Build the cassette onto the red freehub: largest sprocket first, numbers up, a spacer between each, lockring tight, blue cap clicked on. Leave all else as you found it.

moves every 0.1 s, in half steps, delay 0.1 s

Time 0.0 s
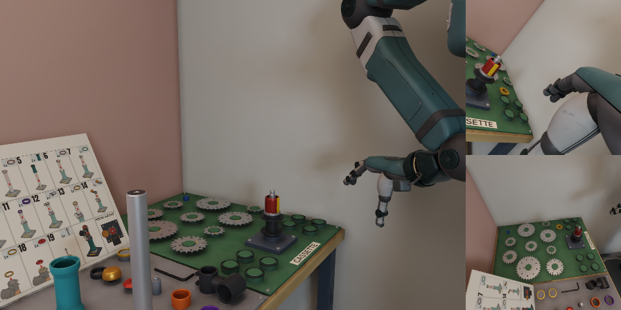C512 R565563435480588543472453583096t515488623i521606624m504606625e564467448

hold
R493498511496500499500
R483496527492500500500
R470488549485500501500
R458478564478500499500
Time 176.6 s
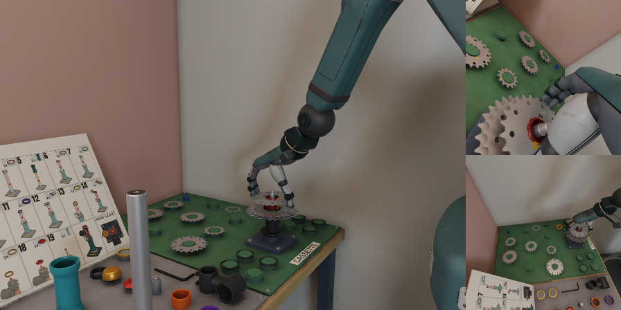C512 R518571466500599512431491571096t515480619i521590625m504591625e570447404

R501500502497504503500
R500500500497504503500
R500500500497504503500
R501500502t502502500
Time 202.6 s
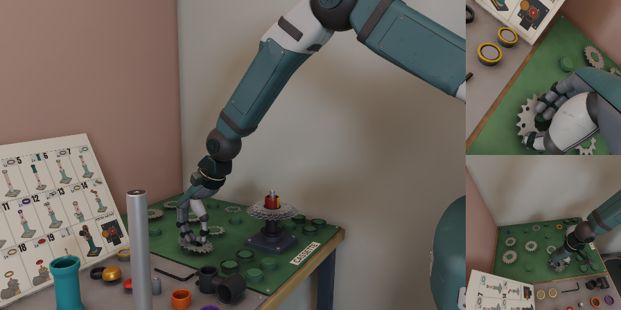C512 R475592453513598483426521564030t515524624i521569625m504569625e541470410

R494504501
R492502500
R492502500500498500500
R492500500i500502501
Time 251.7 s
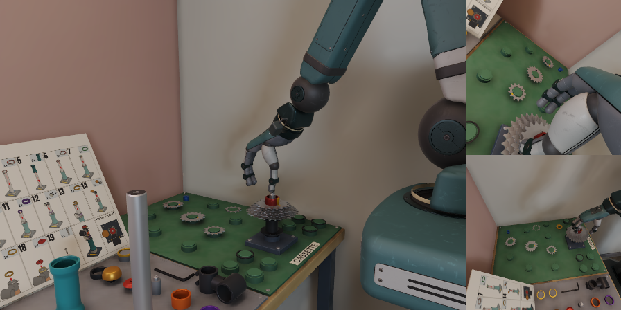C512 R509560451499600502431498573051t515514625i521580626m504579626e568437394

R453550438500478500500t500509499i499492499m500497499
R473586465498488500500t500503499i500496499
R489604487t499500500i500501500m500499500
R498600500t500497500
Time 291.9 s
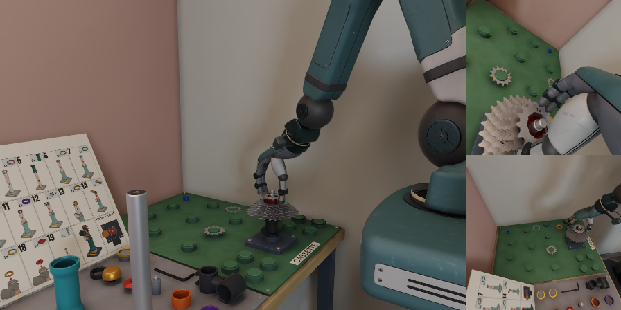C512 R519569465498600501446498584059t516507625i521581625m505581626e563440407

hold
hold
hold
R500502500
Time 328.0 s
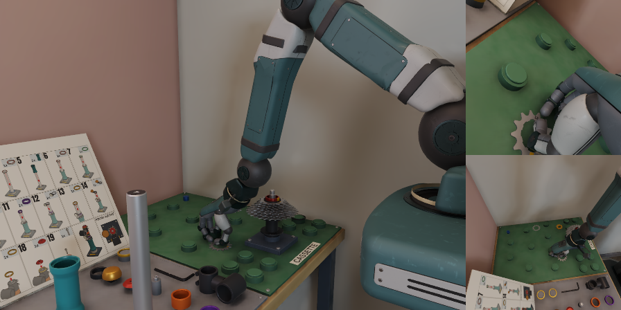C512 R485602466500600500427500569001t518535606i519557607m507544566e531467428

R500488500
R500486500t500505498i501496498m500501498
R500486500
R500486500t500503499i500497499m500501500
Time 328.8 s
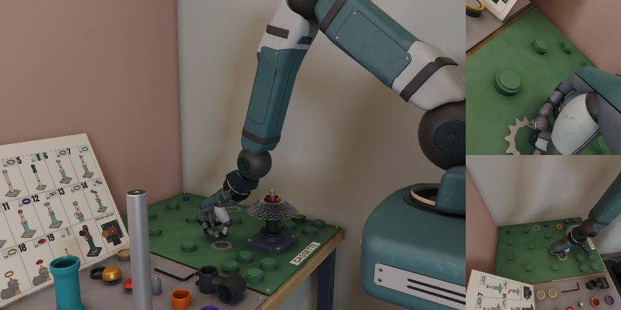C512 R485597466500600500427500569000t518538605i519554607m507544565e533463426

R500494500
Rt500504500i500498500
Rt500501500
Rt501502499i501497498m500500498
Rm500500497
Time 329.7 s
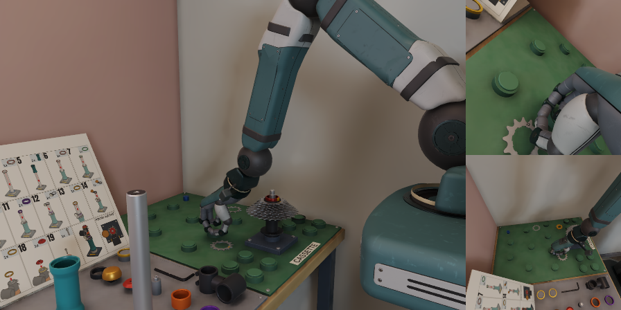C512 R486597466500600500427500569000t518538606i519554608m507543572e534463426

R504512501
Rt500495500m500500501
R502502500
hold
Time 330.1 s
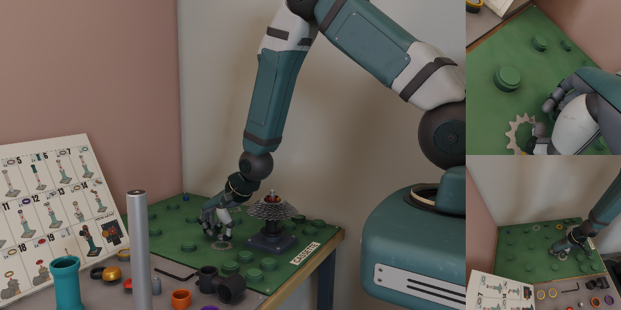C512 R487599466500600500428500569010t517529606i518565608m506543574e533464427

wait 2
R500502500
R500506500
R500512500
R500514500
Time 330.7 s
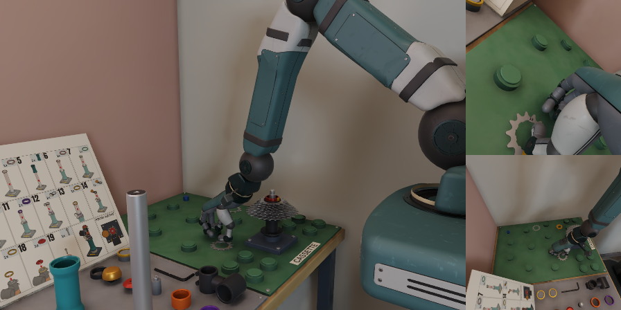C512 R487600466500600500428500569010t518529606i518565608m506543574e532465427

R500514500
R500514500
R500512500
R500508500
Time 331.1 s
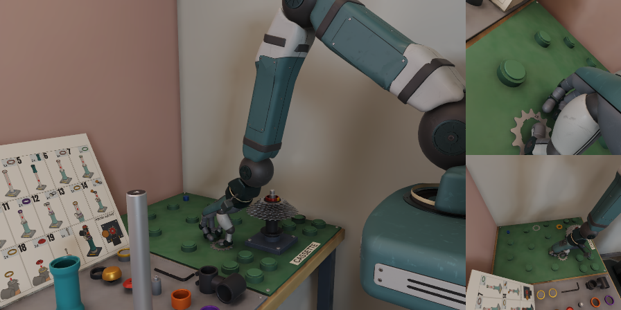C512 R487602466500600500428500569010t518529606i518564607m506543574e531467428

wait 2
Rt500505500i500496501
hold
Ri500496501
Ri500496501
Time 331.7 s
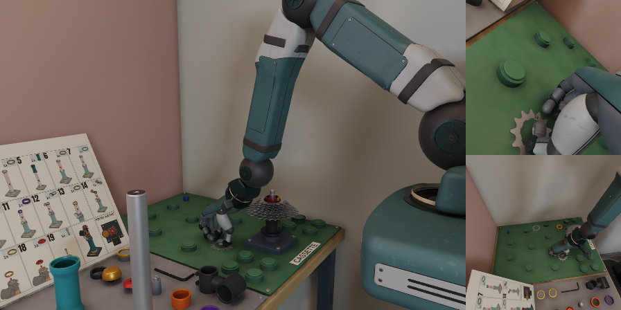C512 R486602466499600500428499569004t518533606i518561607m506543574e531467428

Ri500496501
Rt500502501i500496501
Rt500497501i500496501
Ri500496500
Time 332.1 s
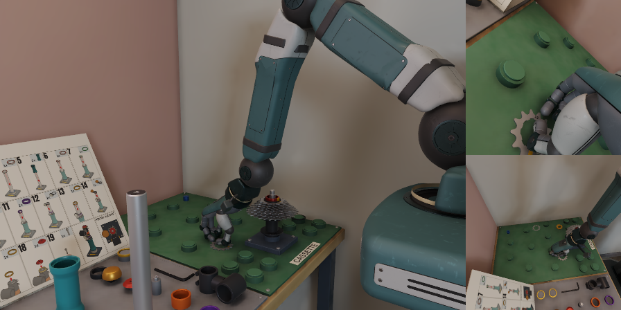C512 R486602467499600500428499569001t518534606i518558608m506543574e531467428

Rt500501499i500499499
Rt501506498i501496498m500500497
Rt501509496i501494497
Rm500500497
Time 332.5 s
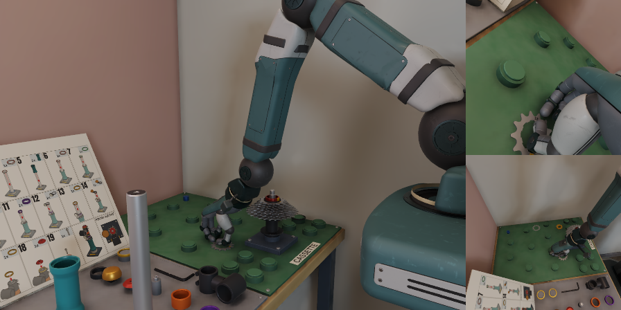C512 R486602466499600500428499569001t518534606i519557607m506543573e531467428

Ri501493497m500500497
Rm500500497
Rm500500497
hold
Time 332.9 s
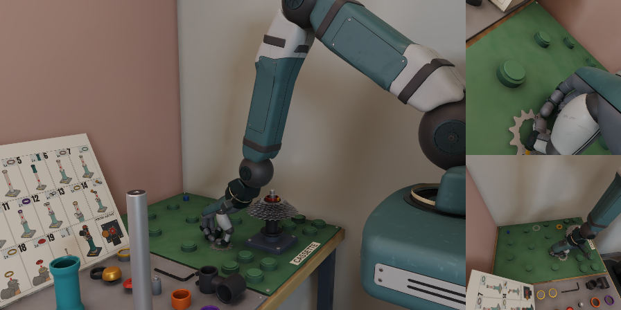C512 R486602466499600500428499569000t519535606i519557607m506543568e531467428

Rm500500497
R502506499
R502504499
R502502499i501492497m500500497
R502500499
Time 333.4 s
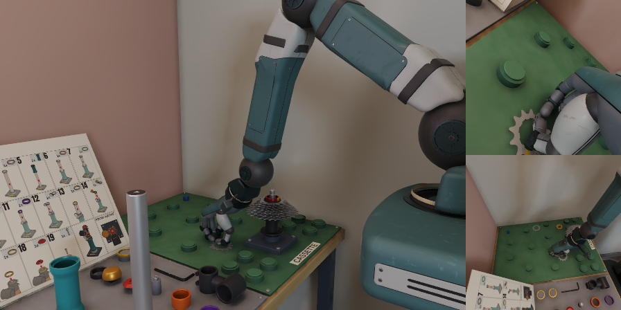C512 R486602466500600500428500569000t519535606i519557607m506543566e531467428

hold
R500498500t499508496i502492495m500501499
R500496500
hold
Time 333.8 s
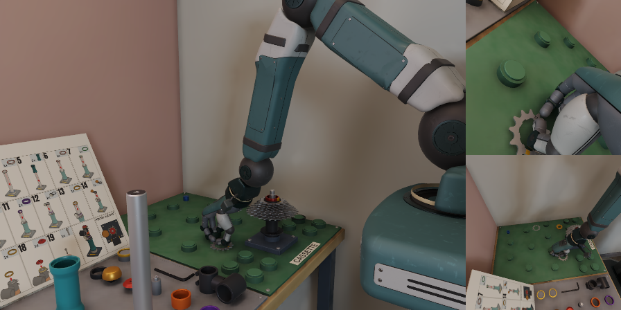C512 R486602466500600500428500569000t519535606i519556608m506544563e532466428

hold
hold
R500498500
R500494500
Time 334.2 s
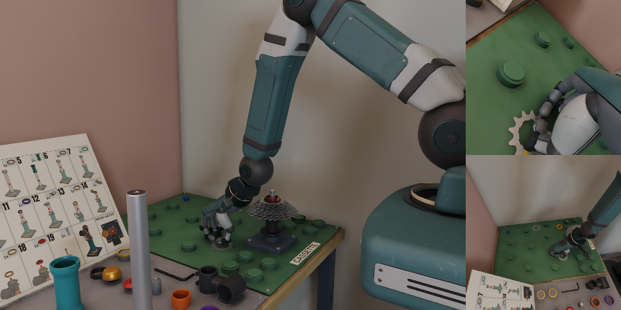C512 R486602466500600500428500569000t518535606i520556607m506544563e532466428

R500492500
R500492500
R500494500
R500494500
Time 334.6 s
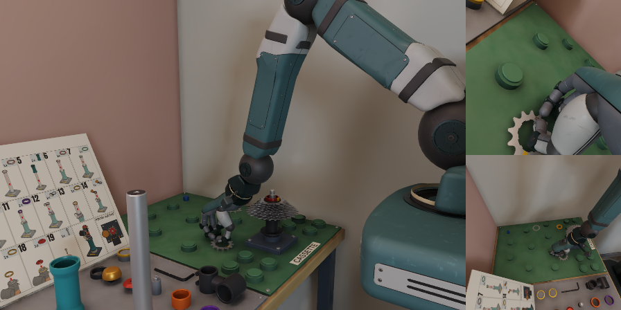C512 R486600466500600500428500569001t518535607i520556607m506544563e532465427

hold
hold
hold
R500492500
R500482500
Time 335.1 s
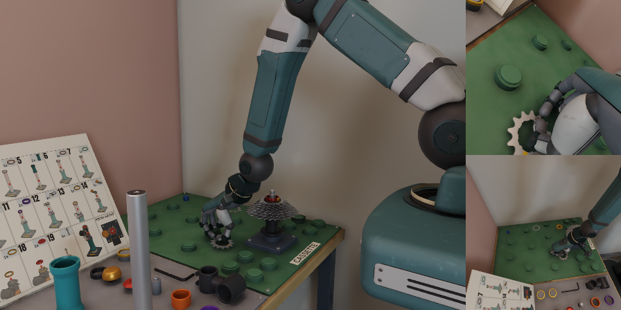C512 R486599466500600500428500569001t518535607i520556607m506544563e533464427

R499480504
R498484510
R494490519500502500500
R492496525
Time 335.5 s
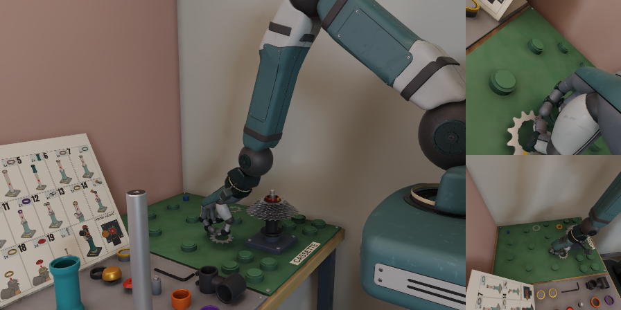C512 R486596468500600500428500570001t518535607i520556607m506544563e535462426

R491498529500504500500
R491500529
R491500529500504500500
R492500527
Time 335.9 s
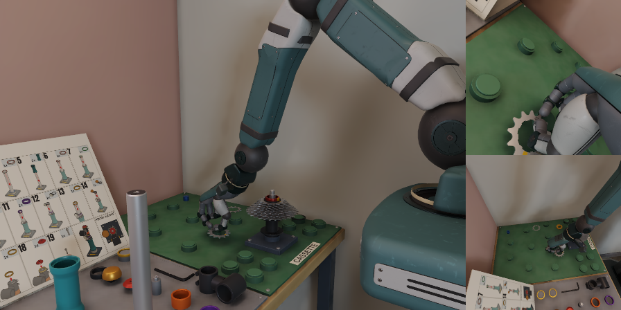C512 R484595474500600500430500571001t518535607i520556607m506544563e534464428

R492500527502502500500
R491500529502502500500
R493500529500504500500
R494500527
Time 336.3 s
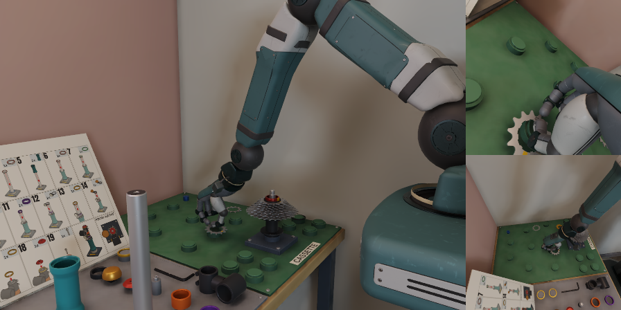C512 R482595479500600500431500572001t518535607i520556607m506544563e534466430

R494504519
R497506512
R499504506
hold
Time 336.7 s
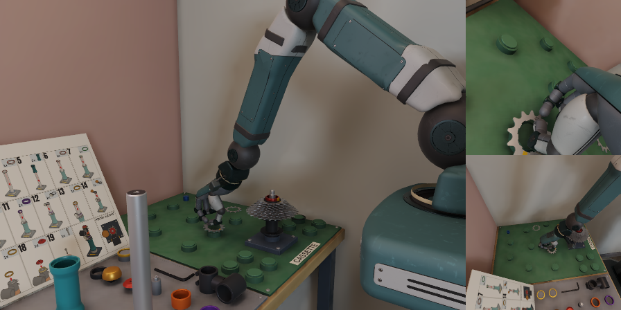C512 R481596483500600500432500573001t518535607i520556607m506544563e534468432

Rt501509495i501493497m500501500
hold
hold
R500504500
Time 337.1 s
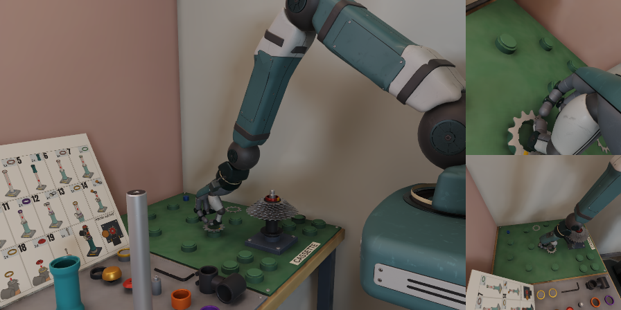C512 R481596483500600500432500573001t518535606i520556608m506545563e534468432

R500506500
hold
hold
hold
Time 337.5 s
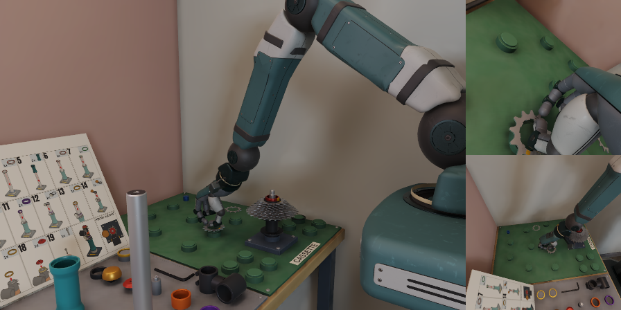C512 R481597483500600500432500573001t518535606i520556608m506545563e533468432

R500502498
R500504498
R500504500i500492495
R500504500
hold
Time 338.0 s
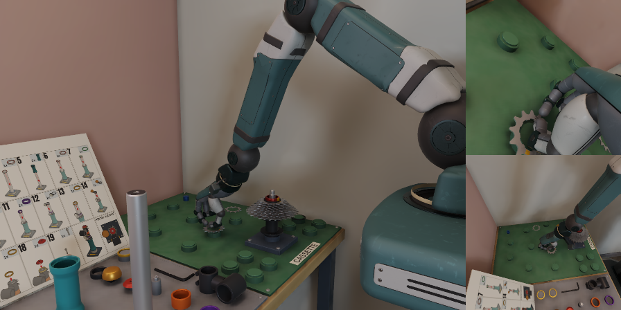C512 R481598483500600500432500573001t518535606i519557608m506545563e533469432

hold
hold
Rt501504498i501496498
Rt500501500i500499500
Rt500498500i500502500
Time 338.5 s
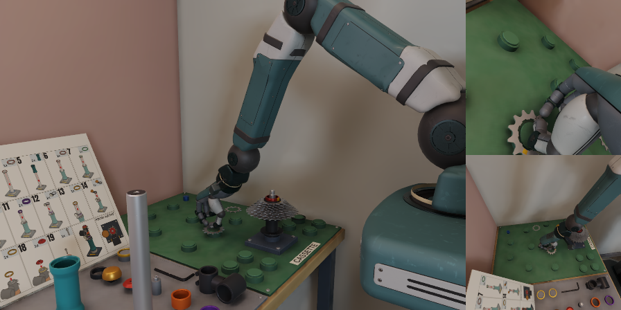C512 R481598483500600500432500573001t518535607i519556608m506545563e533469432

Rt500495500i500505500
Rt500494501i499508500m500499503
Rt500497500i499506500m500499506
Ri499503500
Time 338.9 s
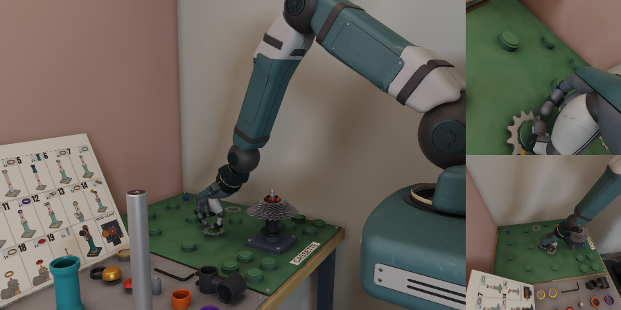C512 R481598483500600500432500573008t518530607i518562608m506545564e533469432

Rm500500506
Rm500500505
Rm500499505
Rm500500502
